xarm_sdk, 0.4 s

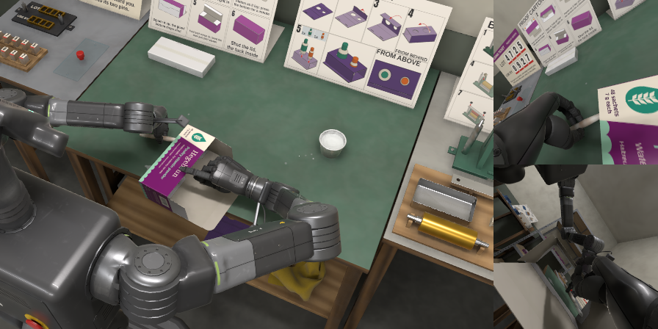R 439 -73 851, 19 82 -55, -25 58 78, 0, tips 32 78 95, 29 110 121, 5 40 64, -10 38 59, -22 37 54. L 519 99 833, 0 0 -100, -93 -37 0, 9, tips 15 -34 124, 24 -57 125, 6 -59 125, -10 -42 56, -22 -42 51. Base. Camera -232 -493 1976, 54 24 -81, 42 -91 1
right.set_servo_cartesian([439.1, -73.3, 850.5, 125.1, 18.1, 179.5])
right.set_gripper_position(0)
right.move_thumb(32.3, 78.0, 94.6)
right.move_index(29.1, 110.2, 121.4)
right.move_middle(5.4, 40.4, 64.2)
right.move_ring(-9.9, 37.5, 58.7)
right.move_little(-22.3, 37.1, 54.1)
left.set_servo_cartesian([519.4, 99.4, 832.7, 180.0, -0.1, -68.2])
left.set_gripper_position(76)
left.move_thumb(14.8, -34.4, 124.5)
left.move_index(24.1, -57.3, 125.1)
left.move_middle(6.2, -58.6, 124.5)
left.move_ring(-10.0, -42.4, 56.1)
left.move_little(-21.8, -41.6, 50.6)
base.move(0.0, 0.0, 0.0)

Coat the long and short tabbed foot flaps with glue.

right.set_servo_cartesian([439.6, -74.1, 846.5, 126.0, 18.4, 179.7])
right.move_thumb(32.7, 78.1, 95.3)
right.move_index(29.4, 97.6, 125.1)
right.move_middle(5.4, 40.4, 64.1)
right.move_ring(-9.8, 37.9, 59.1)
right.move_little(-22.2, 37.1, 54.0)
left.set_servo_cartesian([520.5, 106.2, 831.8, 180.0, -0.1, -68.2])
left.set_gripper_position(0)
left.move_thumb(16.8, -44.5, 121.3)
left.move_index(23.3, -53.6, 124.2)
left.move_middle(5.9, -53.6, 122.4)
left.move_ring(-10.5, -41.9, 56.8)
left.move_little(-21.1, -40.7, 51.3)
base.move(0.1, 0.0, 0.0)
